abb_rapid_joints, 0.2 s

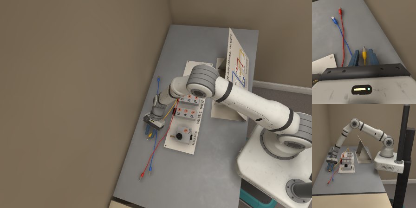R joints -15 58 92 73 45 41, 613 304 876, -2 70 -71, 100 4 2, 30. Torso joints 590. Base. Camera 229 406 1940, 39 -23 -89, -78 -60 -19
MoveAbsJ [-14.8,58.2,92.2,72.8,45.4,41.0], vmax, fine, tool0;
g_MoveTo 29.8;
Set_torso [590.4];
Set_base [0.0,0.0,0.0];

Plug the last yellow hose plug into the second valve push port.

MoveAbsJ [-15.0,59.1,91.8,73.5,45.1,40.2], vmax, fine, tool0;
